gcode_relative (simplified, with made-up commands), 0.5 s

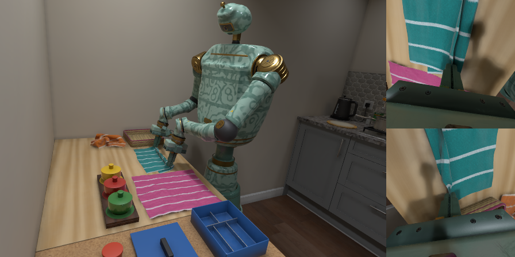R 263 -318 24, 25 -5 -97, 96 -14 26, 2. L 303 -68 24, 24 -5 -97, -96 14 -24, 2. Base. Camera 854 856 537, -57 -78 -28, -82 56 10

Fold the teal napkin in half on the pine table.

T1 G91 G1 X-2.9 Y-0.6 Z37.3 A0.8 B4.4 C0.0 S0.0
T2 G91 G1 X-2.7 Y-0.5 Z37.6 A0.8 B4.3 C0.0 S0.0
